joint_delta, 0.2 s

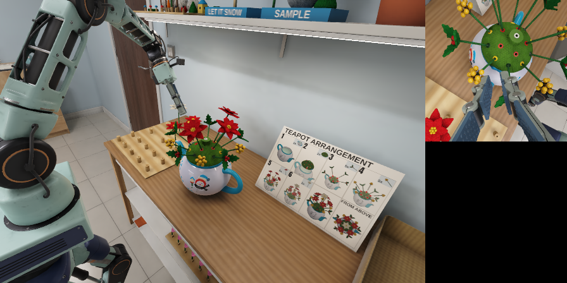R joints -20 33 21 84 -40 82 87, 523 167 329, 14 -50 -85, -61 -73 32, 17. Torso joints 387. Base. Camera 136 -513 666, 54 65 -53, 78 -62 4

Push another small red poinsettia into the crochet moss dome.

R449504518547490470562500 B500500500
